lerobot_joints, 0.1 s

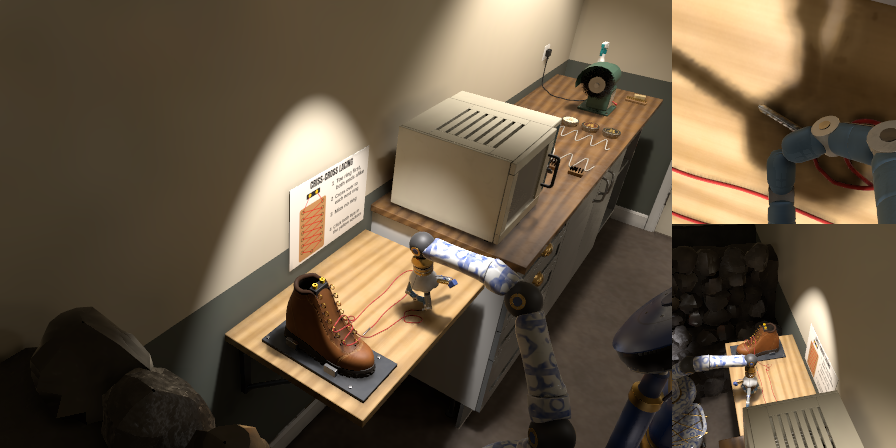R joints 51 38 44 65 -37 89 -77, 517 -291 826, -9 -19 -98, 41 89 -21, 67, tips 0 -109 129, 7 3 128, -8 2 128. Torso joints 256. Base. Camera 121 1125 2038, 38 -75 -54, -87 -48 5
{"j1.pos": 50.6, "j2.pos": 38.4, "j3.pos": 43.6, "j4.pos": 65.1, "j5.pos": -37.3, "j6.pos": 88.6, "j7.pos": -76.6, "grip.pos": 47, "thumb_x.pos": 0.0, "thumb_y.pos": -108.9, "thumb_z.pos": 128.9, "index_x.pos": 7.5, "index_y.pos": 3.4, "index_z.pos": 127.7, "middle_x.pos": -7.6, "middle_y.pos": 2.3, "middle_z.pos": 127.6, "t1.pos": 256.2, "forward.pos": 0.0, "left.pos": 0.0, "turn_left.pos": 0.0}

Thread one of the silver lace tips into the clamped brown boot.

{"j1.pos": 50.6, "j2.pos": 38.4, "j3.pos": 43.6, "j4.pos": 65.1, "j5.pos": -37.3, "j6.pos": 88.6, "j7.pos": -76.6, "grip.pos": 40, "thumb_x.pos": 0.0, "thumb_y.pos": -69.9, "thumb_z.pos": 146.9, "index_x.pos": 16.2, "index_y.pos": 9.7, "index_z.pos": 132.3, "middle_x.pos": -16.4, "middle_y.pos": 9.4, "middle_z.pos": 132.3, "t1.pos": 256.2, "forward.pos": -0.1, "left.pos": 0.0, "turn_left.pos": 0.0}
